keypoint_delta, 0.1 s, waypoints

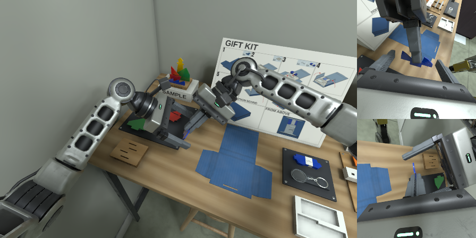R 32 385 336, -65 72 -24, -76 -59 27, 2. L 25 390 336, 81 58 -7, -11 4 -99, 106. Base. Head 0 46. Camera 516, 0 72 69, 100 0 0

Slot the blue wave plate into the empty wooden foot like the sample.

R504488496496497504503503503 L468483494501501500501500500 B500500500 E503495
